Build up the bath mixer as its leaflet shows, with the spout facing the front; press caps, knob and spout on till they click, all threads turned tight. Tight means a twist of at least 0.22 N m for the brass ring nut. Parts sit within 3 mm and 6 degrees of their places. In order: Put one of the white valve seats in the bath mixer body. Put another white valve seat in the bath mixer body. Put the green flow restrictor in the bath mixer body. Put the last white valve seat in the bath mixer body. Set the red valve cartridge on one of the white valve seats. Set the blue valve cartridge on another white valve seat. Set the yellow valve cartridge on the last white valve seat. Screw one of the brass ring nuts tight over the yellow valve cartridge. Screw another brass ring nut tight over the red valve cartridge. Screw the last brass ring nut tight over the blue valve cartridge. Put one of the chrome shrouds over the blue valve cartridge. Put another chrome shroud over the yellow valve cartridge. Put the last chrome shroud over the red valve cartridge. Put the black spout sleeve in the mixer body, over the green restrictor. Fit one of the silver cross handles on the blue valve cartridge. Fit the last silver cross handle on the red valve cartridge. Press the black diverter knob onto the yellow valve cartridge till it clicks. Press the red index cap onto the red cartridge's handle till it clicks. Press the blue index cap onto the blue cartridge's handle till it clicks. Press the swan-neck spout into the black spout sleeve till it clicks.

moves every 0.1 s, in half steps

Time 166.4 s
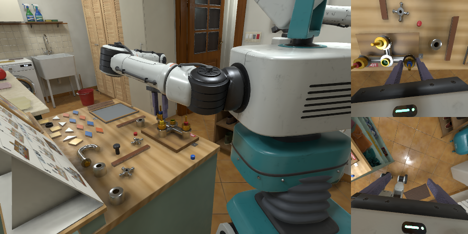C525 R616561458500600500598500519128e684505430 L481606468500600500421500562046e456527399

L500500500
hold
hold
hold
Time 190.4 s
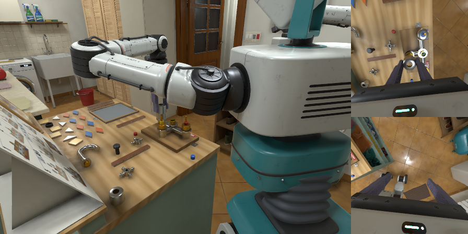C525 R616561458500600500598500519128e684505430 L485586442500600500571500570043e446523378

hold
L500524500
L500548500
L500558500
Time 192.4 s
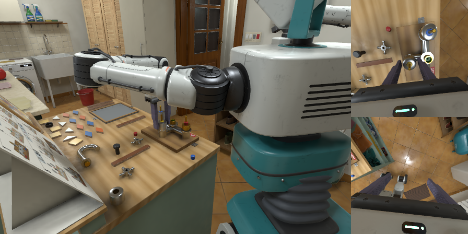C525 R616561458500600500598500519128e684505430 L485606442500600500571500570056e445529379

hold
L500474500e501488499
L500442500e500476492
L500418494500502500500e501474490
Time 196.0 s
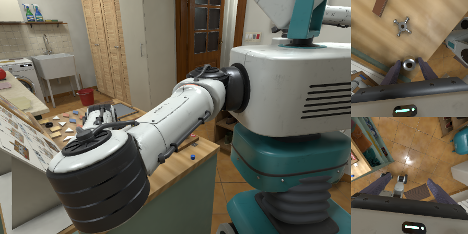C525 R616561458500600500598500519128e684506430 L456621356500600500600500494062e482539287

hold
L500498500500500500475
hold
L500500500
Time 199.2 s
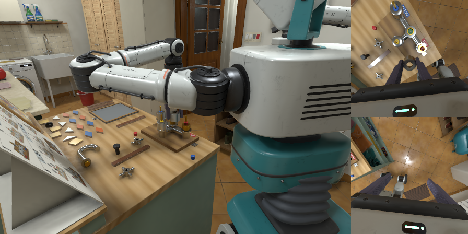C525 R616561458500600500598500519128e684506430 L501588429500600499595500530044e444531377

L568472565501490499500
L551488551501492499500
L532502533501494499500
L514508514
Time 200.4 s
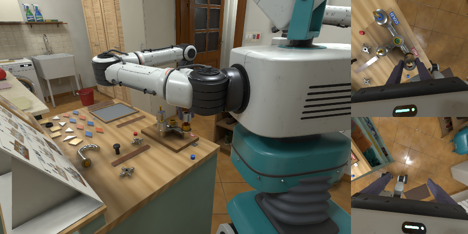C525 R616561458500600500598500519128e684506430 L511596439500600500594500535044e452533394

L500546500
L500536500e499508499
L500532500
L500528500
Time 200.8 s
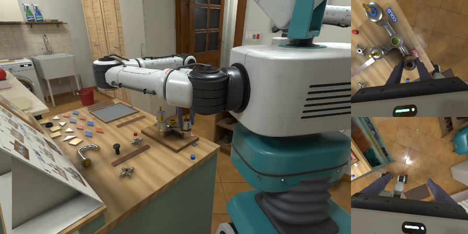C525 R616561458500600500598500519128e684506430 L511604439500600500594500535044e451535393

L500516500
L500506500
L500500500
hold
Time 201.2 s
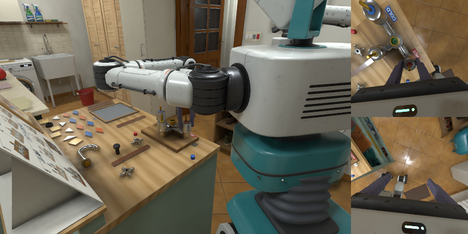C525 R616561458500600500598500519128e684506430 L511606439500600500594500535044e451536393

L500498500500500500512
hold
L500500500
hold
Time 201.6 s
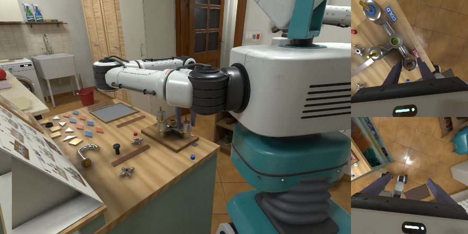C525 R616561458500600500598500519128e684506430 L511606439500600500594500535056e451536393

hold
hold
hold
hold
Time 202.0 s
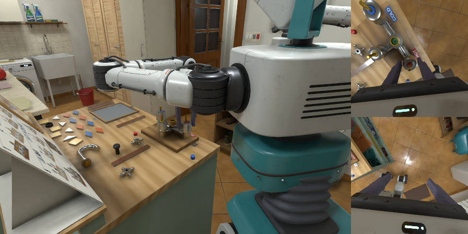C525 R616561458500600500598500519128e684506430 L511606439500600500594500535056e451536393

L500476500
L500448500
L500428500
L500422500
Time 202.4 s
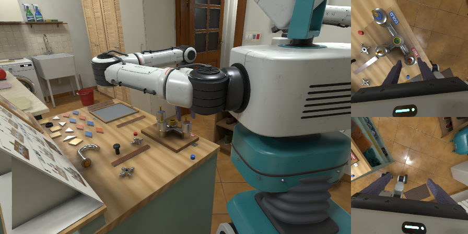C525 R616561458500600500598500519128e684506430 L511594439500600500594500535056e451533393

L500430500
L500446500
L500472500
L500492500
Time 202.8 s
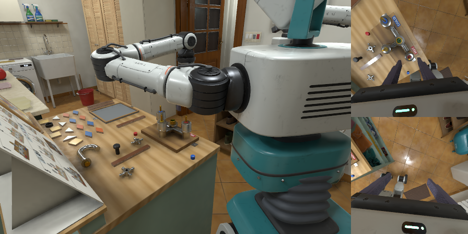C525 R616561458500600500598500519128e684506430 L511584439500600500594500535056e452529394

hold
hold
B500500498
B500500493
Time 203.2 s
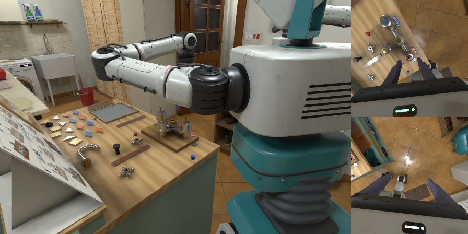C525 R616561458500600500598500518128e684506430 L511584439500600500594500535056e452529394

B500500486
B500500478
B500500470
B500500463
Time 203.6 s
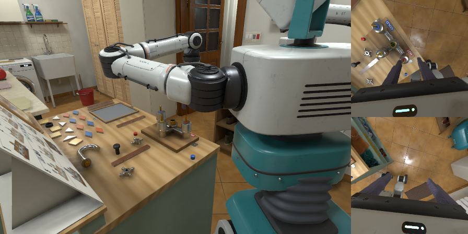C525 R624561455500600500599500511128e689506423 L518584444500600500596500527056e455529402

R503500500 L502500501 B500500456
B500500450
B500500444
B500500438
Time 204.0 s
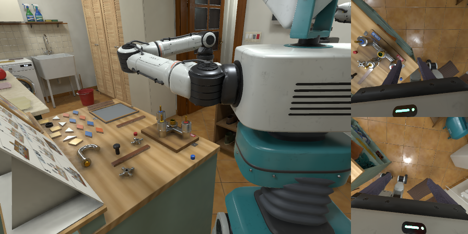C525 R638561448500600500600500497128e698506406 L531584452500600500599500514056e464529420

B500500433
L503500499 B500500429
R501500498 B500500426
B500500423
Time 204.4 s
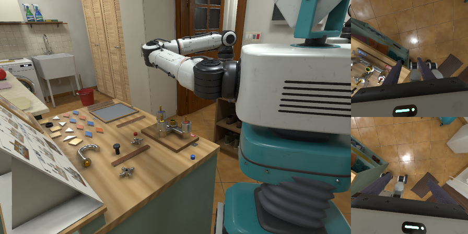C525 R659561431500600500596500473128e707506379 L557584461500600500599500490056e481529444

B500500420
B500500418
B500500417
B500500417
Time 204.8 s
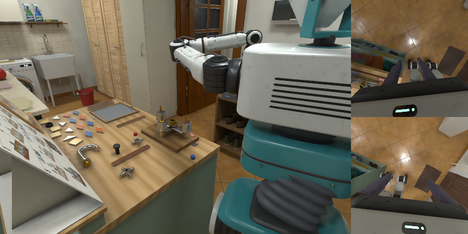C525 R676561409500600500586500450128e709506347 L584584463500600499594500465056e506529466

B500500418
B500500419
B500500421
B500500424
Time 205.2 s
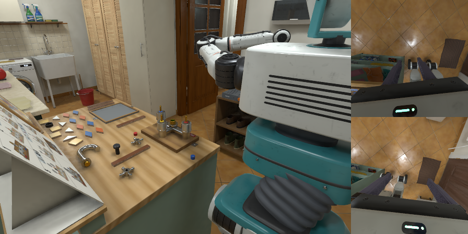C525 R686561384500600500572500430128e703506315 L611584459500600500582500443056e536529481

B500500428
B500500431
B500500436
B500500441
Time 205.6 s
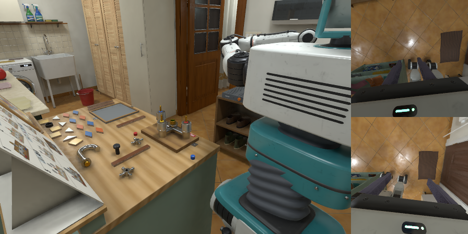C525 R690561362500600500556500417128e693506290 L631584450500600500569500428056e564529487

B500500447
L498500501 B500500453
R499500503 B500500460
B500500467
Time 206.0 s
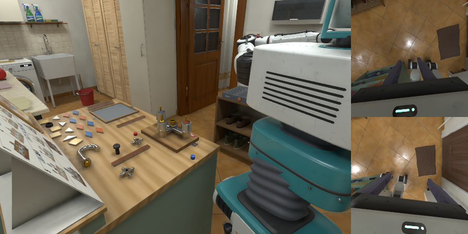C525 R690561347500600500544500410128e682506275 L644584443500600500559500419056e583529488

B500500474
B500500481
L499500503 B500500489
R501500502
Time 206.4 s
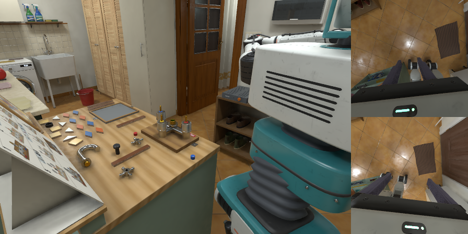C525 R690561342500600500539500408128e677506269 L648584440500600500554500416056e591529488

L498500501 B502500503
B505500509
B509500514
B512500519
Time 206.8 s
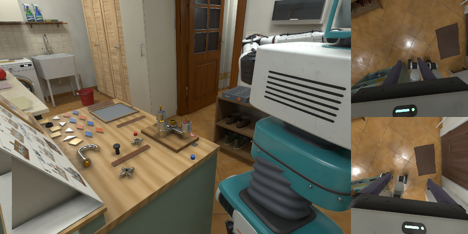C525 R693561346500600500542500409128e681506272 L648584443500600500557500418056e590529489

B514500524
B517501529
B521501534
L499500503 B524501539
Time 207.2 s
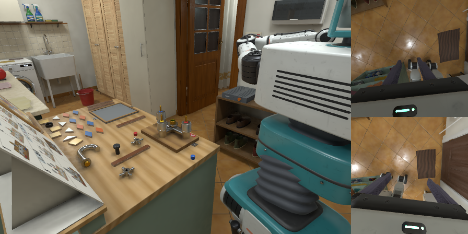C525 R700561361500600500551500414128e694506284 L646584452500600500565500424056e585529492

B526501544
R499500503 B528501549
B531501553
B534502556
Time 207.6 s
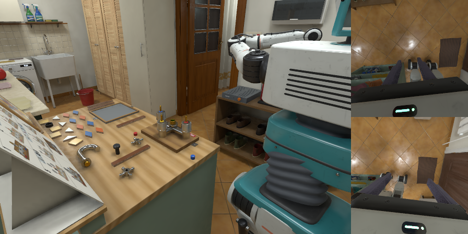C525 R708561381500600500562500421128e715506308 L642584465500600500574500433056e575529497

B536502560
B538502564
B540503568
B542503571
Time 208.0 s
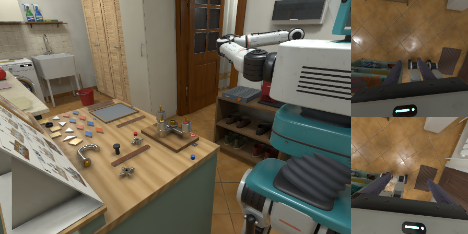C525 R715561418500600500577500437128e735506343 L633584485500600500587500451056e562529502

B544503574
B545503576
B546503578
B548504580
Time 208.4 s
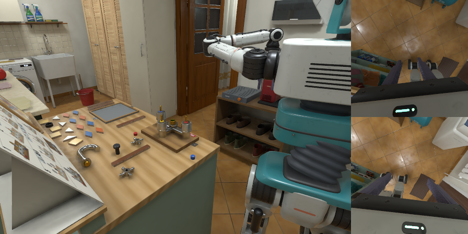C525 R714561458500600500590500457128e751506389 L618584504500600500596500473056e546529503

B549504582
L498502502 B550504583
B550504584
B550504585
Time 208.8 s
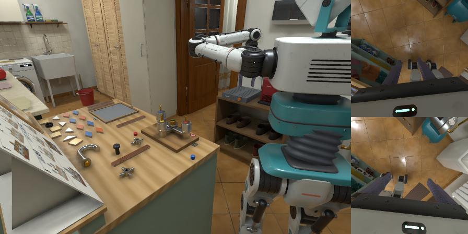C525 R702561500500600500598500481128e755506442 L597584520500600500600500498056e528529501

B550504586
B551504586
B551504585
B550504584
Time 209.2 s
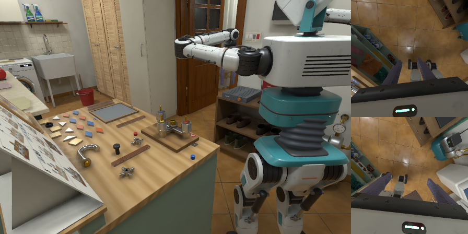C525 R679561538500600500600500507128e746506496 L573584531500600500597500524056e511529494

B549504584
B549503583
B548503581
B547503578
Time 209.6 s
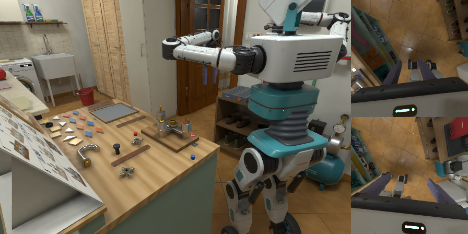C525 R648561568500600500595500532128e723505544 L547584534500600500588500547056e496529482

B545503576
B544503574
B542503572
B540503568
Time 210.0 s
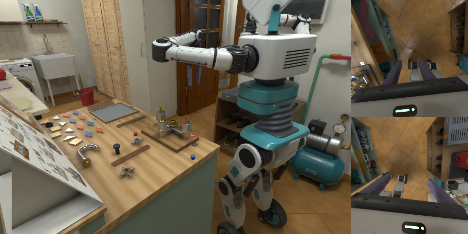C525 R620561585500600500587500550128e693505581 L527584532500600500577500564056e486529470

B538503565
B537502561
B534501557
B532501553
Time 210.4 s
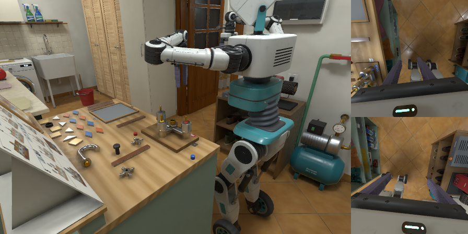C525 R586561597500600500574500567128e663505606 L507584526500600500562500578056e480529458

Le501494502 B529501549
L500500500 B527501545
B524501540
B521501535
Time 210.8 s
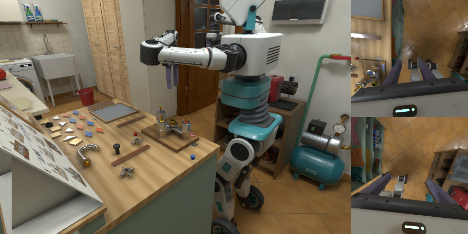C525 R564561601500600500565500576128e637505621 L495585520500600500551500586056e477528448

B518501530
R502498500 L502498500 B515500525
B511500520
B508500515
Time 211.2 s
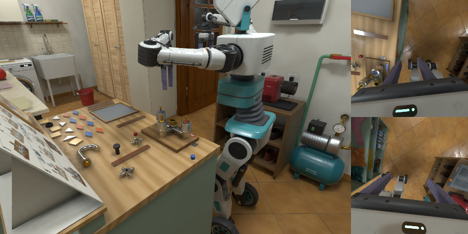C525 R553561602500600500560500580128e622505627 L489584516500600500545500589056e476528443

R502500500 L502500502 B506500510
L500500502
hold
R502500500
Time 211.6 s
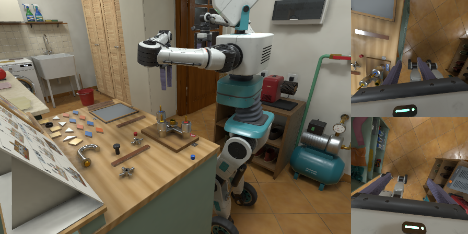C525 R550561602500600500558500581128e619505629 L488584516500600500544500590056e476528442

hold
hold
hold
B504500499
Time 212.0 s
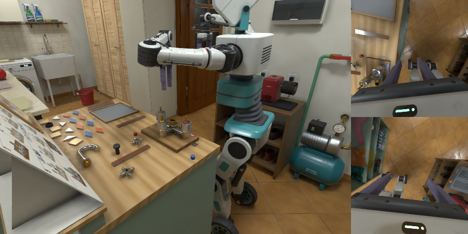C525 R550561602500600500558500581128e619505629 L488584516500600500544500590056e476528442

B512500497
B523500494
B534500492
B543500490
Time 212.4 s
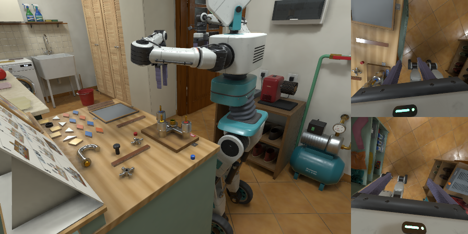C525 R543561609500600500560500580128e614505634 L479584524500600500545500589056e468528449

B551499488
B557499487
B562499486
B565499484
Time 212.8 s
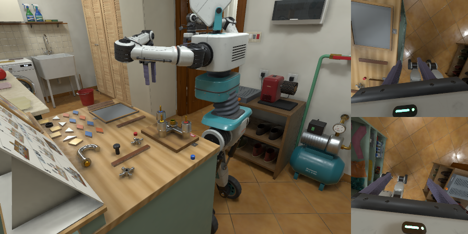C525 R529561624500600500563500578128e600505648 L462584542500600500549500587056e446528469

B566499484
B566499484
B565499485
B562499485
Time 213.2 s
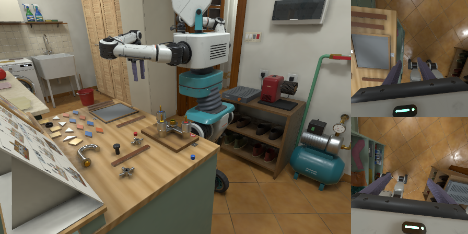C525 R510561648500600500567500574128e583505665 L439584569500600500553500585056e422528494

B556499486
B549500488
B541500490
B533500492
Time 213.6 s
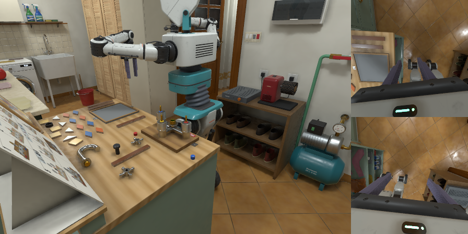C525 R498561663500600500569500572128e572505678 L424585587501600500556500583056e404528514

B523500495
B513500497
hold
hold
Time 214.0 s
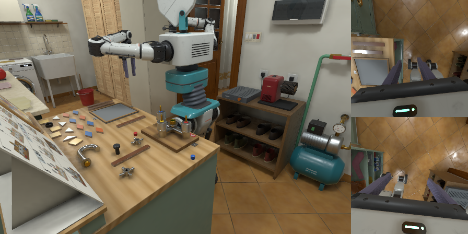C525 R496561667500600500570500571128e568505683 L421584591500600500557500582056e398528520

hold
hold
hold
L481506477500496502496
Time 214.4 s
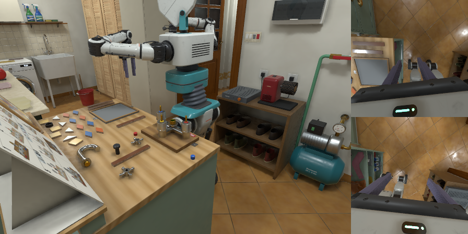C525 R496561666500600500570500571128e568505682 L421584590500600500557500582056e398528520

L462512453500492502500
L447518431501490504500
L437520423501488506500
L434520417501488506500
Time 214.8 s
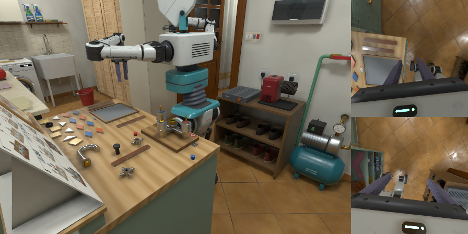C525 R496561666500600500570500571128e568505683 L411588577497600501551500586052e401532503

L432520416501488506500
L430522414501488506500
L430522414501486506500
L432522416499486506500
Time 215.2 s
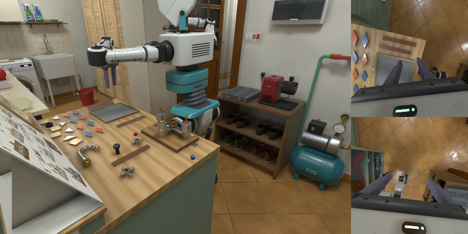C525 R496561666500600500570500571128e568505683 L393593556493600502541501591052e410535483

L432520416499486506500
L432522416501488506500
L432522414501488506500
L432520414501486506500
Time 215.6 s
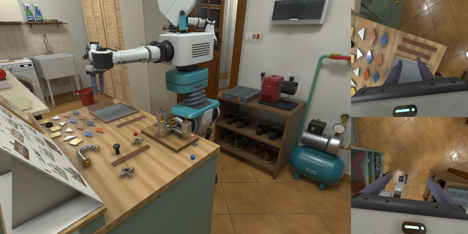C525 R496561666500600500570500571128e568505683 L378598538489599502532501595052e420537471

L432520416501486506500
Re500500500 L432522416501486506500e528508476
L432522416499486506500
L430520416501488506500
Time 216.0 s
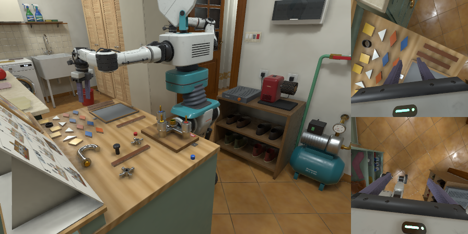C525 R496561666500600500570500571128e568505683 L364603519485599502522501598052e427538466

L432520416501488506500
L432520414502486508500
L432522416500486508500
L432522416499486506500
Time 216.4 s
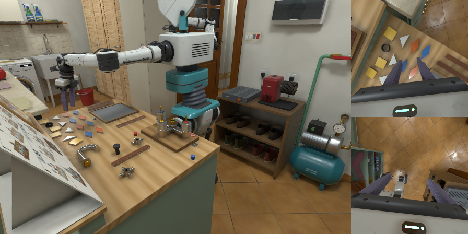C525 R496561666500600500570500571128e568505683 L349607500481598501512501599052e428537464

L430520418501486506500
L432520418501488506500
L435522423501488506500
L448526443501490506500
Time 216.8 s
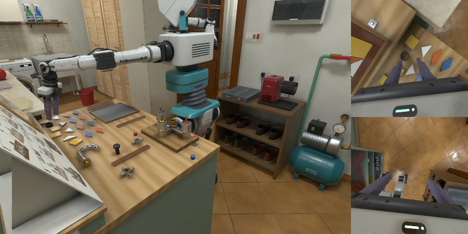C525 R496561666500600500570500571128e568505683 L336611484478598501504500600052e424537468

L462528465499494504500
L479520486
L493512497
hold
